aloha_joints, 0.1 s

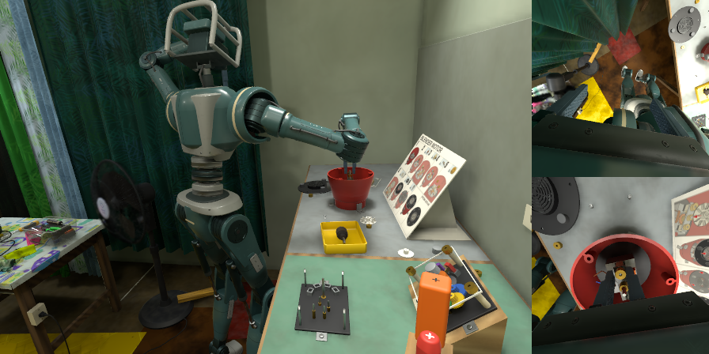R joints 52 53 -53 98 -111 98 2, 467 -304 142, 0 1 -100, 57 -82 0, 21. L joints 6 131 41 114 -31 104 -133, 246 251 523, 0 0 -100, 0 -100 0, 110. Torso joints 470. Base. Camera -626 -983 541, 64 70 -30, 72 -69 -8
[0.104, 2.292, 0.716, 1.997, -0.537, 1.819, -2.327, 1.00, 0.915, 0.922, -0.918, 1.712, -1.931, 1.712, 0.033, 0.19, 0.470, 0.000, 0.000, 0.000]

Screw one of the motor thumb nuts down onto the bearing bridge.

[0.104, 2.291, 0.716, 1.997, -0.537, 1.820, -2.327, 1.00, 0.930, 0.890, -0.927, 1.692, -1.942, 1.721, 0.041, 0.19, 0.470, 0.000, 0.000, 0.000]
